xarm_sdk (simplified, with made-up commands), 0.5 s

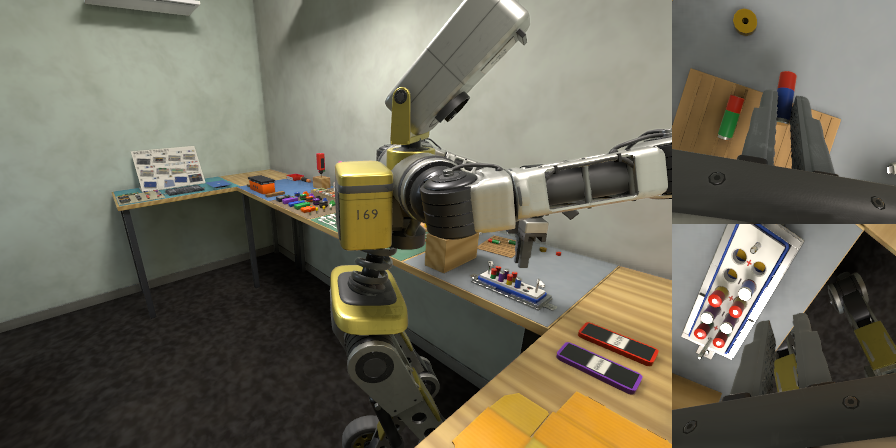R 331 2 122, 1 0 -100, -21 -98 0, 16. L 521 313 64, 29 -38 -88, -68 -73 9, 12. Base. Camera -160 -718 498, 4 94 -33, 100 -6 -4
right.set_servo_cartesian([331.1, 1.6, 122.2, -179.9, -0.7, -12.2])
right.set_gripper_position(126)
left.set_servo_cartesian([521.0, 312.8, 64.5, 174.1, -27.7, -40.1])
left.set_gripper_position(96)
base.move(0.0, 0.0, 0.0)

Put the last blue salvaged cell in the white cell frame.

right.set_servo_cartesian([330.1, 0.3, 120.4, -180.0, -0.6, -12.2])
left.set_servo_cartesian([484.8, 240.6, 65.7, 171.8, -7.7, -32.1])
left.set_gripper_position(0)
base.move(-0.2, 0.0, 0.0)
